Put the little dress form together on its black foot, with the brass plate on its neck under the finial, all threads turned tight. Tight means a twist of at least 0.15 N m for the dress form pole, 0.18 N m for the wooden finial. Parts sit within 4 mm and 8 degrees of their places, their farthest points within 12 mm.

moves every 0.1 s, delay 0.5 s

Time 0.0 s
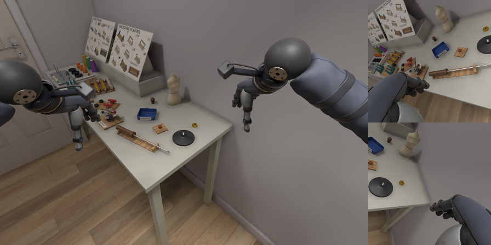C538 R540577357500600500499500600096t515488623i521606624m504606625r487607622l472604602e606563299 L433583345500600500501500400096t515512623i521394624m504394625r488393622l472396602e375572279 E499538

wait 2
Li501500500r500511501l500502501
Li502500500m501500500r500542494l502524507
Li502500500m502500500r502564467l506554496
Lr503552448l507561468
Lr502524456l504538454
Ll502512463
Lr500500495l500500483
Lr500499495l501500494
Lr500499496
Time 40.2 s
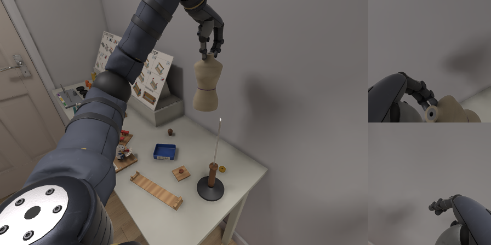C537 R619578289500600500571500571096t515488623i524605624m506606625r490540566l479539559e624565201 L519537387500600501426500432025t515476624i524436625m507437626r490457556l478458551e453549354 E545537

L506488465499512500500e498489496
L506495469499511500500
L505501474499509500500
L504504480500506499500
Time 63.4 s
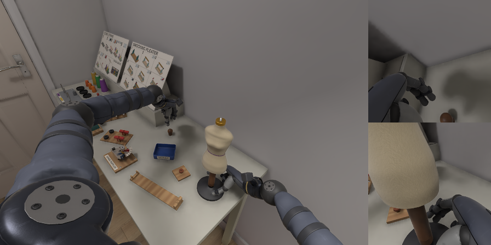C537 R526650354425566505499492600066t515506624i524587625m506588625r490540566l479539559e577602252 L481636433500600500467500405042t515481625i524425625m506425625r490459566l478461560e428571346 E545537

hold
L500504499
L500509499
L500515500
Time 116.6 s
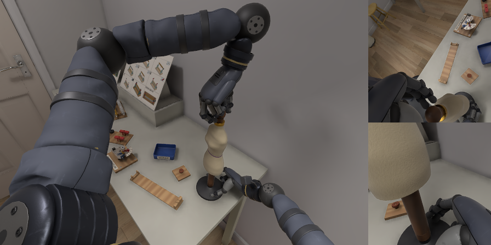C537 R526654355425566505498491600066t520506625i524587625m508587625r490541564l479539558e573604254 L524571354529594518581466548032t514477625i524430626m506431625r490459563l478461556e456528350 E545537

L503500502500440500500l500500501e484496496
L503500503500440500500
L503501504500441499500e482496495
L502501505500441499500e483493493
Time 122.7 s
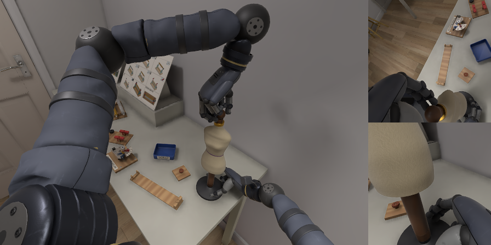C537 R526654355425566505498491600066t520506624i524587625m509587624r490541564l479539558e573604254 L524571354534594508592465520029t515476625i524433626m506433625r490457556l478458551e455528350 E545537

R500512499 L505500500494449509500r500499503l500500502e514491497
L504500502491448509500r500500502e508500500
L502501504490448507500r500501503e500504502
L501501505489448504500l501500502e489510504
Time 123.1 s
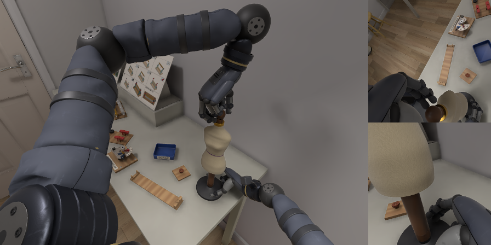C537 R526654355425566505498490600066t521506624i524587625m509587624r490541564l479539558e573604254 L524571354529595511589469535032t515477624i524430626m506431625r490459561l478460555e457527349 E545537

R500511499 L501501505488448501500e477514504
L500501505489448500500e468512501
L500501504494448499500l500501501
L500501503498448499500
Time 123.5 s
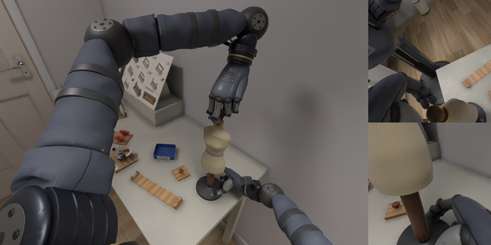C537 R526655355425566505498490600066t521506624i524587625m509587624r490541564l479539558e572604254 L524571354506599513541486590031t515477624i524430626m506431625r490459564l478460557e461525349 E545537

L499501502500448499500
L499501502500448500500
L500501502500448500500e460506486
L500500502500449499500
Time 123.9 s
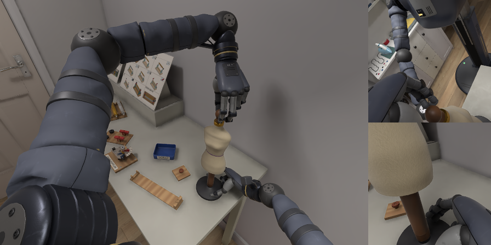C537 R526654355425566505498490600066t521506624i524587625m509587624r490541564l479539558e573604254 L525571354499600500464499593032t515477624i524430626m506431625r490460566l479460559e448530349 E545537

L500500502500451499500
L500501502500453500500e484499491
L501501502500455500500e492497495
L501501502500456500500e500498500
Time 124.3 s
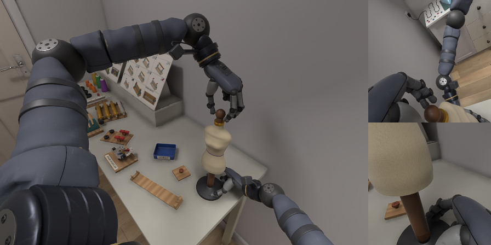C537 R526654355425566505498490600066t521506624i524587625m509587624r490541564l479539558e573604254 L524571355499600500409499541032t515477624i524430626m506431625r490460566l478461559e430534345 E545537

L500501502499455500500e510496504
L500501503499452500500
L501501503500450500500
L501501502500449500500
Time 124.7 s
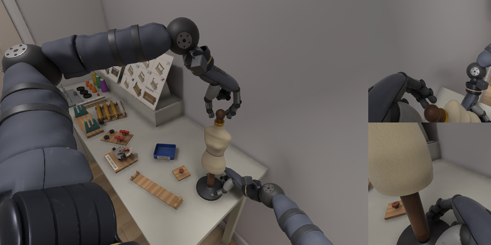C537 R526655355425566505498490600066t521506624i524587625m509587624r490541564l479539558e573604254 L524571355500600500404500472032t515477624i524430626m506431625r490460566l478461559e422534341 E545537

L500501502500448501500
L500501502500447501500e550465499
L501501502499447501500e551467495
L500501502499447501500e550472492
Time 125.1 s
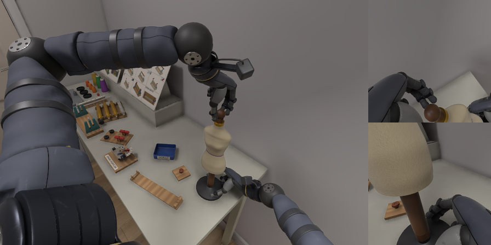C537 R526654355425566505498490600066t521506624i524587625m509587624r490541564l479539558e573604254 L524571355500600500445500417032t515477624i524430626m506431625r490460566l478461559e430528343 E545537

L500501502500447501500
L500502502500447500500e542489494
L500502502499448500500
L500501502499448500500e533492492
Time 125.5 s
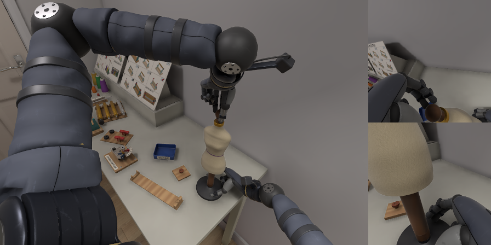C537 R526655355425566505498490600066t521506624i524587625m509587624r490541564l479539558e573604254 L524571355500600500519500402032t515477624i524430626m506431625r490460566l478461559e449515342 E545537

L501501502500456500500t500496500i499507499m500505500
L501500502500476500500e513496495
Lt500496500i500506500m500505500
L499501502500500500500t500496500i500499500m500505500
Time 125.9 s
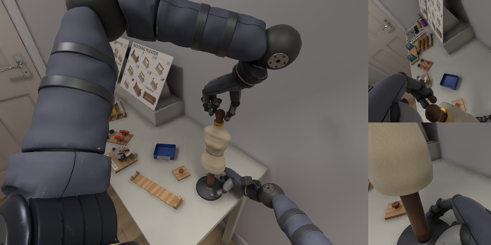C537 R526654355425566505498490600066t521506624i524587625m509587624r490541564l479539558e573604254 L524571354500600500583500445032t515477624i524430626m506431625r490460566l478461559e467509340 E545537

Lt500501500i500499500m500505500
Lm500505500
Lt500495499i500504499m500502499
Lt502481495i499510498m500506497r500500498l501499498
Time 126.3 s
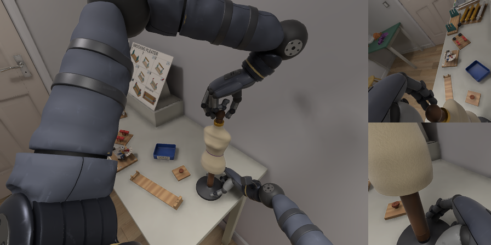C537 R526654355425566505498490600066t521506624i524587625m509587624r490541564l479539558e573604254 L524571354500600500599500483024t515474624i524435625m506435625r490460566l478461559e473507338 E545537

Lt502475493i498512497m500508496r500500497
Lm500509496l501499497
L500501503500507500500t502477492i498512496m500510495r500500497
L500501503500526500500r500500497l500500498
L500501503500542500500l500500498
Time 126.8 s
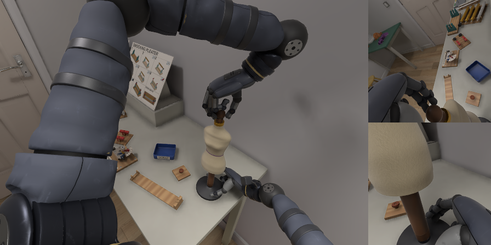C537 R526654355425566505498490600066t521506624i524587625m509587624r490541564l479539558e573604254 L524571354500600500598500483022t515474624i524435625m506439626r490460566l478461559e473507337 E545537

L500501503500548500500r500500497l500500498e472499502
L500501503500549500500t502474491i498513496m499511495l500499498
L500501503499549500500t503471489i498515495m499513494r500499497l500499498
L501501503499548500500t503468487i497517494m499514493l500499498e458512504
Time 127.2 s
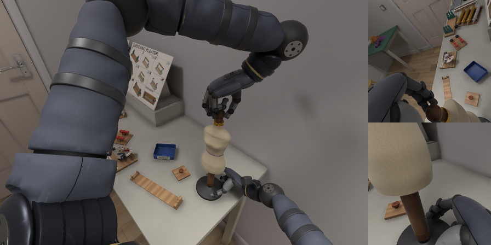C537 R526654355425566505498490600066t521506624i524587625m509587624r490541564l479539558e573604254 L524571354500600500594500466019t515472624i524436625m506439625r490460562l479460556e471507338 E545537

L501501503500548500500l500499498e456522507
L501501502500549500500t504469487r499499499
L501501502500549500500i498517494
L501500502500548500500
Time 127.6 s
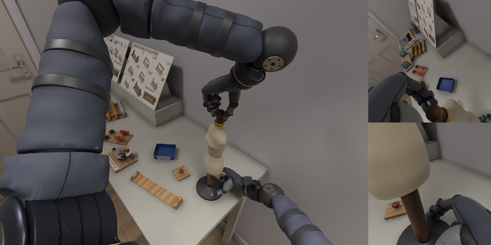C537 R526655355425566505498490600066t521506624i524587625m509587624r490541564l479539558e573604254 L524571354500600500547500412019t515471624i524436625m506439625r490460559l479459553e457509339 E545537

L502500502499548500500r500499499
L502501501499549500500
L501501501500549500500
L501500501500549500500e486518498
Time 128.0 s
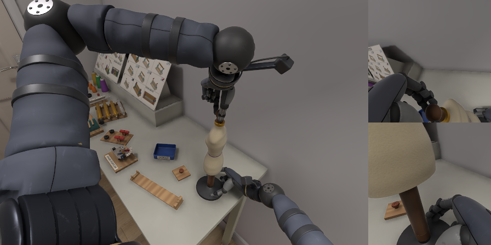C537 R526654355425566505498490600066t521506624i524587625m509587624r490541564l479539558e573604254 L524571355500600500477500403018t515471624i523436625m506439625r490459557l478458551e438520342 E545537

L502500501500548500500e496514502
L502500500500547500500
L501501500500547500500
L501500500500549500500
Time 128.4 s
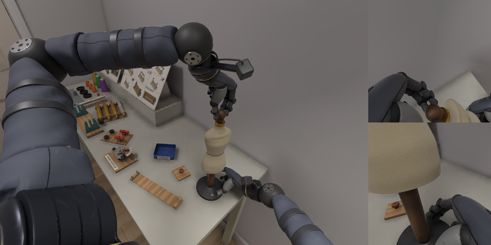C537 R526654355425566505498490600066t521505624i524587625m509587624r490541564l479539558e573604254 L524571355500600500418500443018t514471624i524436625m506439625r490458556l478458551e424535342 E545537

L501500500500550501500
L501500500500550501500e534492512
L500500499500549500500
L500500499500549500500
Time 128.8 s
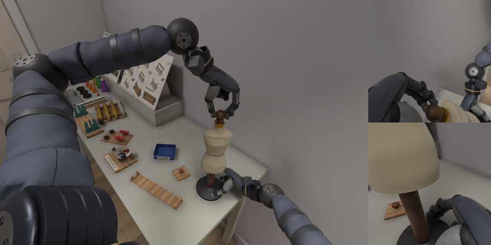C537 R526655355425566505498490600066t521505624i524587625m509587624r490541564l479539558e573604254 L524571355500600500400500510018t514471624i524436625m506439625r490458556l478458551e425540344 E545537

L499500499500550501500e545491509
L499500500500550501500
L499500500500549501500e543490503
L498500500500547502500
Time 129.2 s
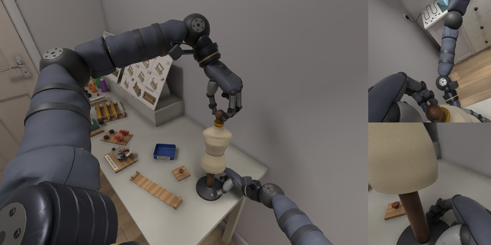C537 R526654355425566505498490600066t522505624i524587625m509587624r490541564l479539558e573604254 L524571355501600501432500574018t516471624i524436625m506440625r490458556l478458551e438537349 E545537

L498500500501540502500e531482495
L498500501501534501500t498469487i498518493m500511494r500499499e524467488
L497500502501530501500e521460483
L497500502501529501500e521462481
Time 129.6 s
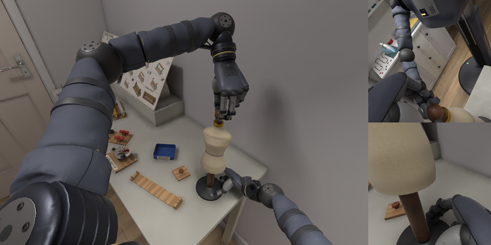C537 R526655355425566505498490599066t522505624i524587625m509587624r490541564l479539558e572604254 L525571354502600499499501600018t518471624i524436625m506441624r490458556l478458551e456535352 E545537

L497500503501530501500t495469487m499510495e520468481
L497500503501530501500e517474483
L498500503500530501500e513481486
L498499503500526500500t496480493i498512496m500506497e508487490
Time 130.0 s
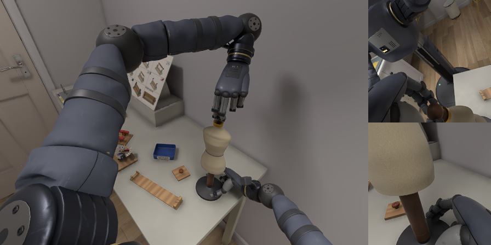C537 R526655355425566505498490599066t522506624i524587625m509587624r490541564l479539558e573604254 L525571354501600499549500587018t521471624i524436625m506442624r490457556l478458551e468523348 E545537

L499499503500515500500t498495499i499503499m500501499
Lt498501500i500499500m501498500
Lt497503500i500498500m501496500
L499500503500501500500t498504500i500498500m501495501
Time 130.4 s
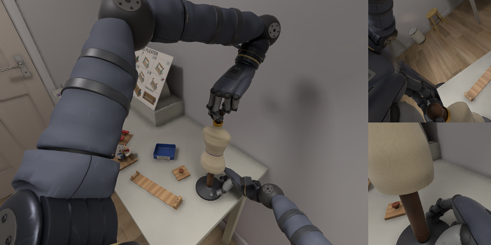C537 R525655355425566506499490599066t523506624i524587625m509587624r490541564l479539558e573604254 L524571354500600500581500558016t522470624i525435625m505443624r490457556l478458551e475512341 E545537

Lt498505500i500496500m500492501r500501501l500500501
Lt496504500i500497500m500490501r500502504l501502503
Lt495502500i500499500m500490500l500501503
Lt495499500m500496500r500501507l501502505
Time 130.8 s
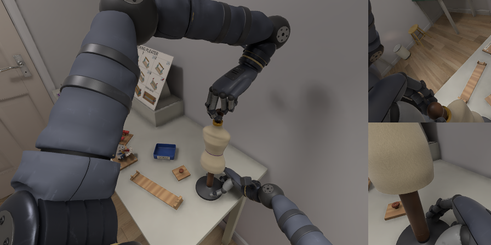C537 R526654355425566506499490599066t523506624i524587625m509587624r490541564l479539558e573604254 L524571354500600500588500547021t522473624i524432626m506442624r490457556l478458551e476511340 E545537

Li499501500r500501505l500501503
Lr500501504l500500503
Lr500500502l500500502
Lr500500502
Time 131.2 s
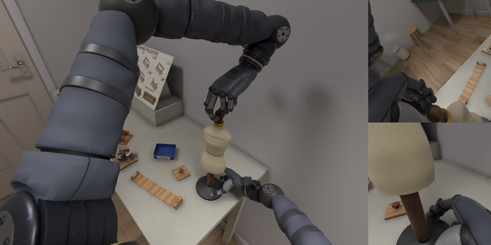C537 R526654355425566506499490599066t522506624i524587625m509587624r490541564l479539558e573604254 L524571354500600500589500546033t518478624i524429626m506431625r490459559l478460554e476511340 E545537

L500501503500495500500r500500502
L500501503500480500500l501500501e495508507
L500502502500467500500e487518514
L500503503500462500500l500500501e481525518
L499502503499465500500t499496501i500506500m500504501
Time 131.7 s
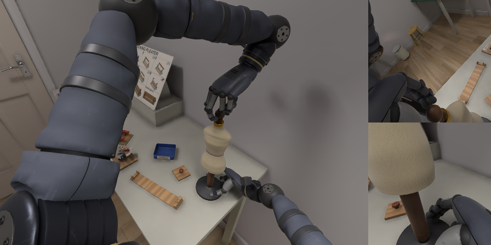C537 R526654355425566506498490599066t522506624i524587625m509587624r490541564l479539558e573604254 L524571354500600500589500546031t516476624i523430626m506430625r490460564l478460558e476511340 E545537

L499501503499480500500
L500500502500494500500t500496500i500506500m500505500
Lt500501500i500506500m500506500
Li500506500m500506500
